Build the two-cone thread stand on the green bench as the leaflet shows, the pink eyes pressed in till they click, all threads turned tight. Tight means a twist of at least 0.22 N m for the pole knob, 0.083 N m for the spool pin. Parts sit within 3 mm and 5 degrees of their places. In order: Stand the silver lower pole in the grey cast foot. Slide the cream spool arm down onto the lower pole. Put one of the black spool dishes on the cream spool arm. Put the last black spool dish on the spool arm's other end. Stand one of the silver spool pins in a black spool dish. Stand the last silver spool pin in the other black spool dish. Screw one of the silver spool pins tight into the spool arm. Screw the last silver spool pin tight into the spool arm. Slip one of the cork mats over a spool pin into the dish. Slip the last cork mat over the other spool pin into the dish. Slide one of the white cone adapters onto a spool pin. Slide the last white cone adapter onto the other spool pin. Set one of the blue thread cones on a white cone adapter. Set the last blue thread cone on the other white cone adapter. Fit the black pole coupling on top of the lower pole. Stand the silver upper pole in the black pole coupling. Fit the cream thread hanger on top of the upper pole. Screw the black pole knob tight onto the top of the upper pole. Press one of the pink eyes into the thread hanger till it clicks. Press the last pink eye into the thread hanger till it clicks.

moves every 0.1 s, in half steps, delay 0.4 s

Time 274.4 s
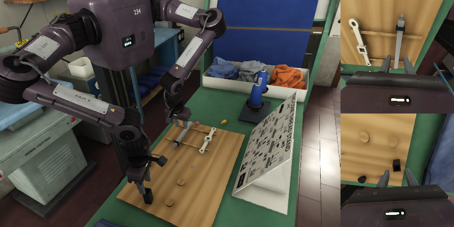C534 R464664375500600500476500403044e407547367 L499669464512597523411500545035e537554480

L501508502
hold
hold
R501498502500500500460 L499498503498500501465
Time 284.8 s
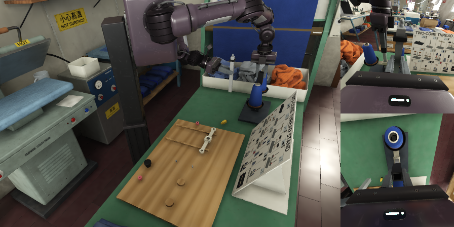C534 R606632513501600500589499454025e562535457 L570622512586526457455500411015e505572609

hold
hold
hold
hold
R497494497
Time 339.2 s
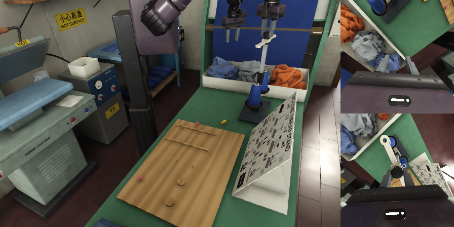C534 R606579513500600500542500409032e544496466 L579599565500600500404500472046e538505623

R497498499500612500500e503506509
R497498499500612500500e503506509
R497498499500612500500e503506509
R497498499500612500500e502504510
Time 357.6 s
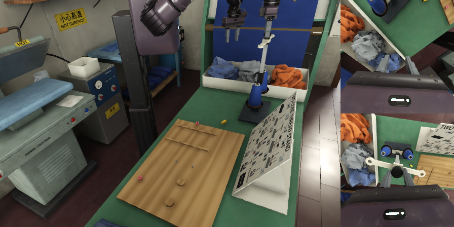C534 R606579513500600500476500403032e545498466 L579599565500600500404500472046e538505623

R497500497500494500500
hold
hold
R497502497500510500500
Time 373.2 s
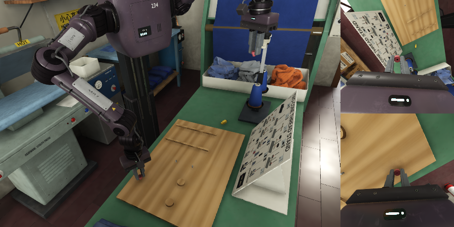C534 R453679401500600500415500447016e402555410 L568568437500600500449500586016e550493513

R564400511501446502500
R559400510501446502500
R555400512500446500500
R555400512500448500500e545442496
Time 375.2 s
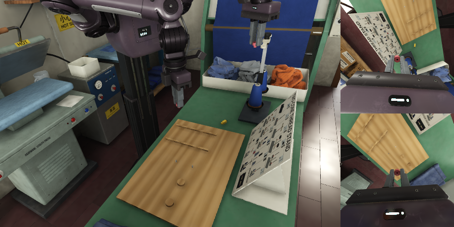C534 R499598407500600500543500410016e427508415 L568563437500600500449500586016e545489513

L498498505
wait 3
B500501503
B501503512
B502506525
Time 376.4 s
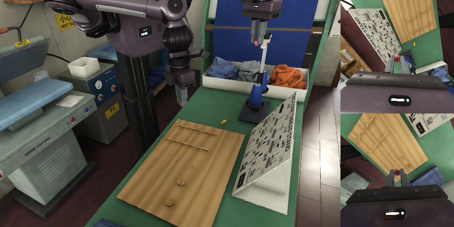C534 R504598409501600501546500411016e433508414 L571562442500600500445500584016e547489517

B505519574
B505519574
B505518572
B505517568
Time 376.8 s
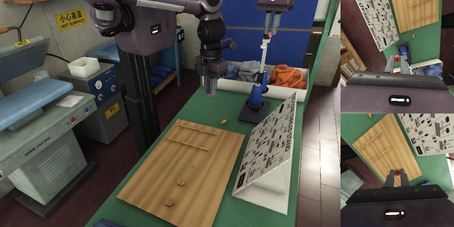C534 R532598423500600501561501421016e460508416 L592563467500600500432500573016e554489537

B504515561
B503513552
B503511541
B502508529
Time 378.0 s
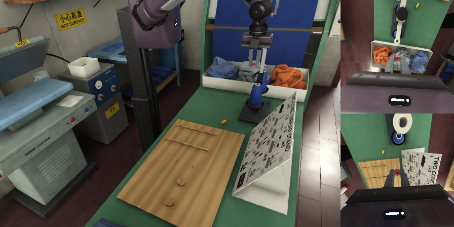C534 R581598474500600500588500452016e518508437 L619562538500600500408500539016e556489586

L495558493
L497558491
L497542492
L496526495
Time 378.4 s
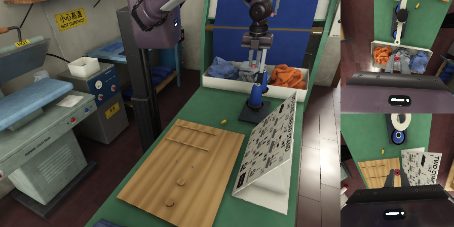C534 R581598473500600500588500452016e518508437 L619562538500600500408500539016e556489586

L496514499
L494506502
hold
L497500503
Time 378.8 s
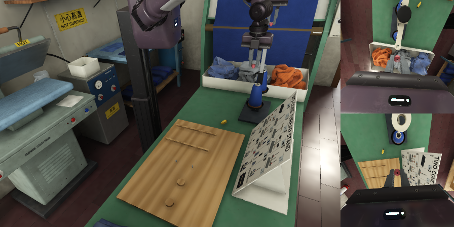C534 R581598473500600500588500452016e518508437 L619574536500600500408500539016e560494588

hold
hold
hold
hold
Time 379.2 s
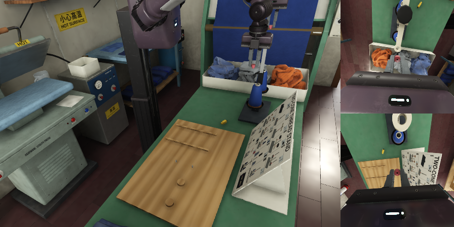C534 R581598473500600500588500452016e518508437 L618576536500600500408500539016e561495588

hold
L496498501
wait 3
L491508486
L484516474
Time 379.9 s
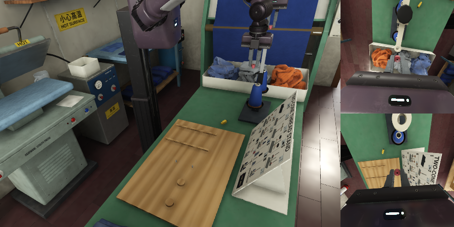C534 R581598473500600500588500452016e518508437 L618576536500600500408500539016e561495588

L486520480
L492520490
L495516498
L497512503
L498510505
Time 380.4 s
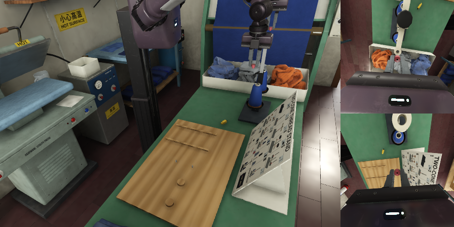C534 R581598474500600500588500452016e518508437 L617578533500600500408500539016e561496586

L497508503
L496506501
hold
hold
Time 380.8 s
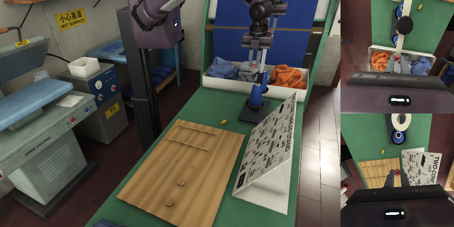C534 R581598473500600500588500452016e518508437 L616582531500600500408500539016e562497586

hold
L497506503
L497512503
L497518503
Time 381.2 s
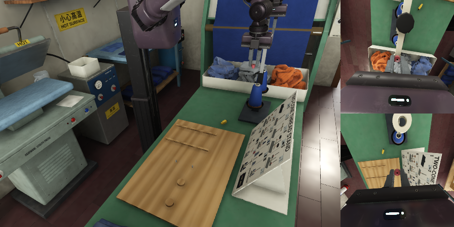C534 R581598473500600500588500452016e518508437 L616583531500600500408500539016e563498586

L496520501
hold
L495516498
L495516498501502502500
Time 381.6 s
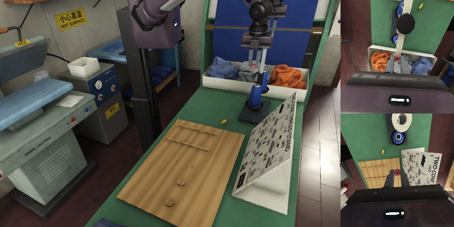C534 R581598474500600500588500452016e518508437 L617584531500600500408500539016e563499586

hold
hold
hold
L493504498
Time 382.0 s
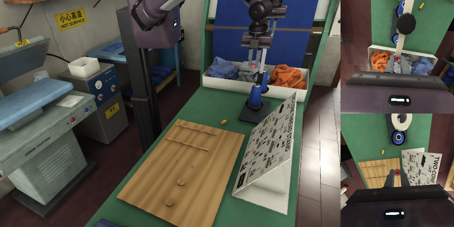C534 R581598474500600500588500452016e519508437 L617585532501600499408501539016e564499587

L492494496
L492486496
L494480500
L495482504
L495490504
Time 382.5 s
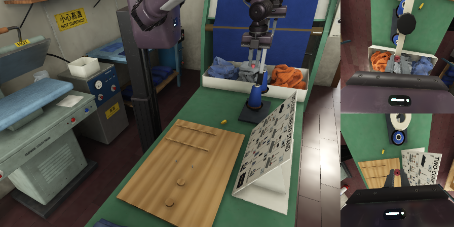C534 R581598474500600500588500452016e519508437 L617585532500600499408501539016e564499587

hold
hold
hold
L498506501
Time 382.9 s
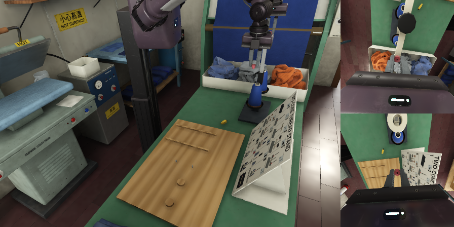C534 R581598473500600501588500452016e518508437 L616582531500600500408500540016e563498586

L496512501
L497508503
hold
hold
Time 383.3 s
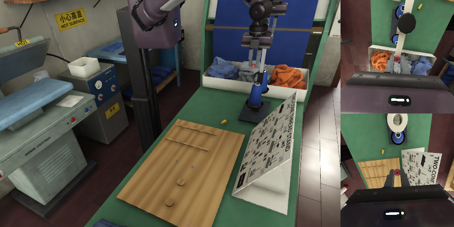C534 R581598473500600500588500452016e518508437 L616582531500600500408500540016e562498586

hold
L496500501500500500517
hold
hold
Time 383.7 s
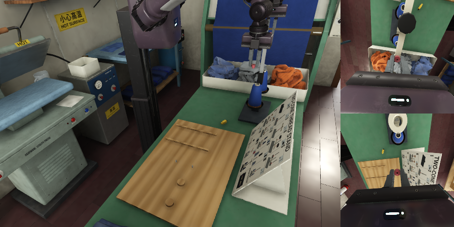C534 R581598473500600500588500452016e518508437 L616584531500600500408500540016e563498586

hold
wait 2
L497496503
L497488503
L491476505499496498500
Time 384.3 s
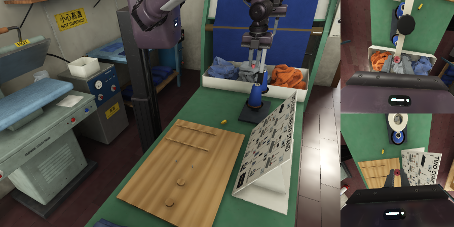C534 R581598473500600500588500452016e518508437 L616584531500600500408500540033e563498586

L464470511499482498500
R497490503 L432472523500464500500
R501450508e500474517 L412498539498452501500
R509408518e495442540 L406528551498450501500
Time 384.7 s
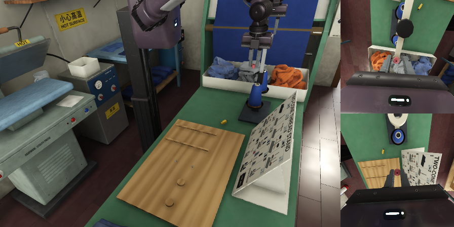C534 R581598473500600500588500452016e518508437 L616583531500600500408500540033e563498586

R527404544e509432571 L420556568501460502500
R544424561498500501500e529450585 L444570574501472502500
R548454561 L468568565499482503500
R542480551 L484556549
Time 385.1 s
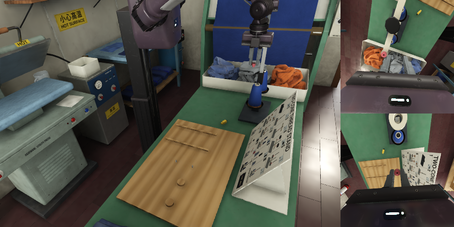C534 R581594473500600501588500452016e518505438 L604579535501600500401501517033e561495599

R527496533 L489536529500498500500
R513498517 L491516512
R500498506 L490504502502500499500
hold
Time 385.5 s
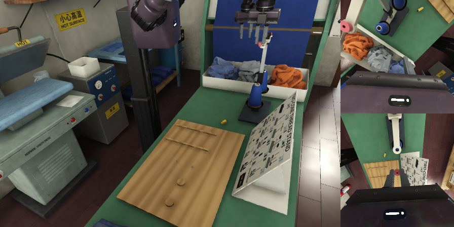C534 R589577484500600500588500452016e521494453 L591592550500600499400500493033e562502616

hold
R498500501
hold
hold
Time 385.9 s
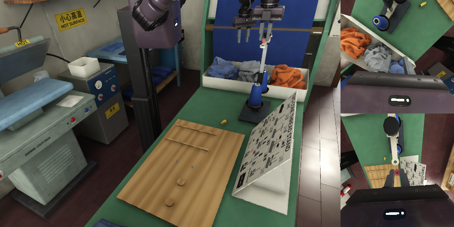C534 R594576490499600500588500452016e525495459 L591598554500600499400500492033e562504620

hold
hold
L497498497
R494498496 L497498497
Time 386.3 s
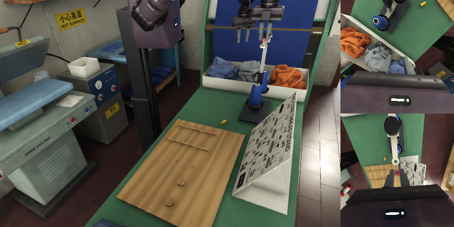C534 R594576490500600500588500452016e525495459 L590598554500600500400500492033e562504620

R494498496 L497498497
hold
hold
R504506516
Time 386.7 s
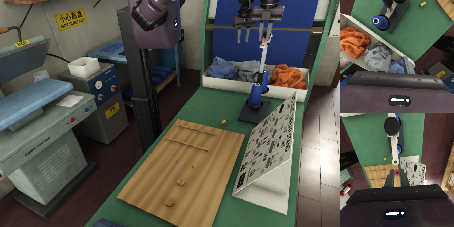C534 R594576490500600500588500452016e525495459 L590598554500600500400500492033e563504620

R507514530498500501500
R505518526
R503518514
R499516504
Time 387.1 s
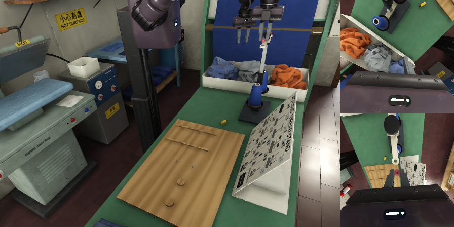C534 R594576489500600500588500452016e525495459 L590598554500600500400500492033e563504620

R495512498
R494510496
R495510498
hold
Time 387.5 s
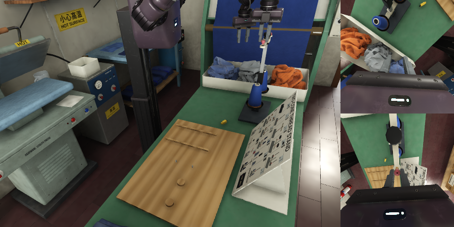C534 R596580494499600499588500452016e528497462 L590598554500600500400500492033e563504620

hold
hold
hold
hold
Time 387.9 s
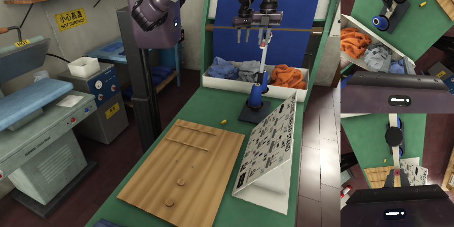C534 R596582494499600499588500452016e529498462 L590598554500600500400500492033e563504620

hold
R496506499
R496514499
R497518499
R498522501
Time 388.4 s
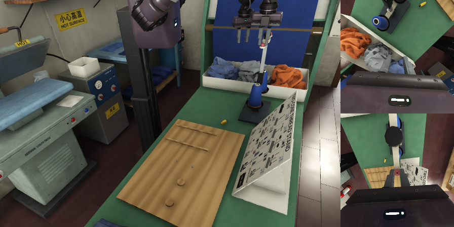C534 R596583494499600499588500452016e529498461 L590598554500600500400500492033e563504620

hold
R499518503
hold
hold
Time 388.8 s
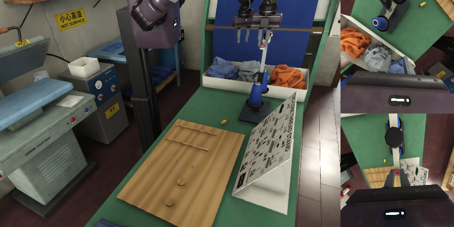C534 R595584494500600499588500452016e529499461 L590597554500600500400500492033e563504620

hold
hold
R500506506
R500496506
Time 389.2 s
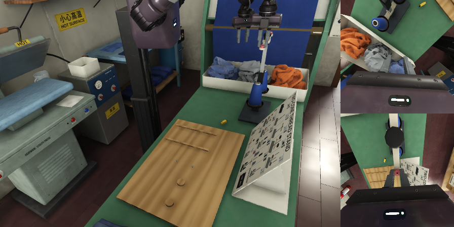C534 R595585493499600499588500452016e529499461 L590598553500600500400500492033e563504619

R500488506
R497482503
R494484500
hold
hold
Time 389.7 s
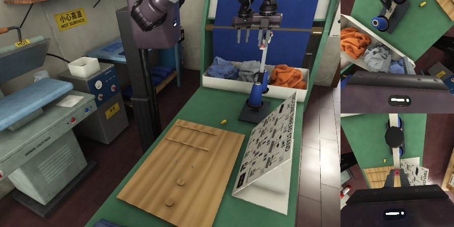C534 R596584494499600499588500452016e529499461 L590598553500600500400500492033e563504619

hold
hold
R497498499
hold
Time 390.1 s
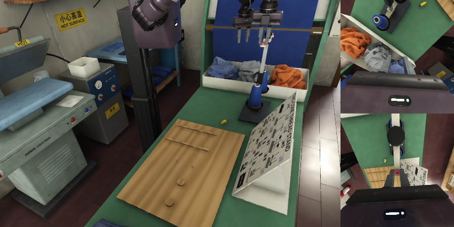C534 R596582495499600499588500452016e529498462 L590598554500600500400500492033e563504620

hold
R501504496500492500500
R506510493500484500500
R504508494500488500500
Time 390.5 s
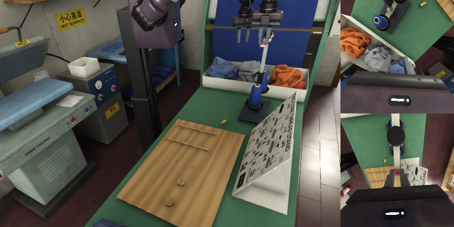C534 R596582494499600499588500452016e529498462 L590598554500600500400500492033e563504620

hold
hold
hold
hold
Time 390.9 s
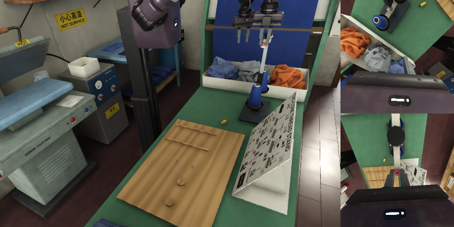C534 R596583494499600499590500456016e529498462 L590598554500600500400500492033e563504620

hold
R497502499
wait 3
R498502501499500498517
hold
